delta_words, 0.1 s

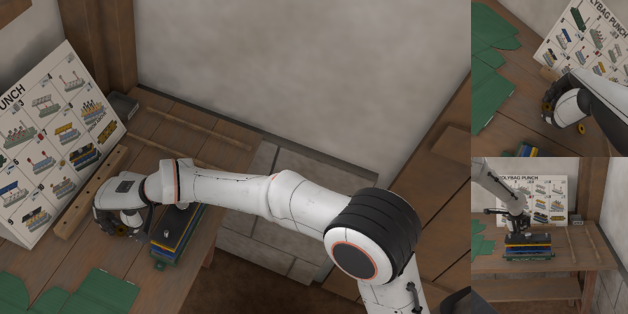R -158 975 526, 0 100 0, -93 0 37, 18, tips 20 46 176, 34 85 179, 9 85 178, -14 57 90, -30 56 81. Base. Camera 997, 10 78 62, 99 -12 0

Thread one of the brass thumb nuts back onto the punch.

R up 6 near 1 tipaway 0 close 15t502515496i498490497m500495498r500500496l501501497
